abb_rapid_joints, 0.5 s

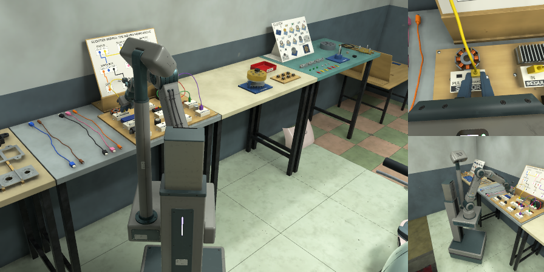R joints -40 19 -9 106 23 21 -29, 554 340 902, 45 39 -80, 67 -74 1, 17. Torso joints 347. Base. Camera -1247 -33 1808, 86 -2 -50, 0 -100 4
MoveAbsJ [-40.1,18.6,-9.0,105.5,22.8,21.2,-28.6], vmax, fine, tool0;
g_MoveTo 16.7;
Set_torso [347.0];
Set_base [0.0,0.0,0.0];

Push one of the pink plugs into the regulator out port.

MoveAbsJ [-40.9,16.3,-10.0,106.3,21.6,22.7,-27.4], vmax, fine, tool0;
g_MoveTo 31.7;
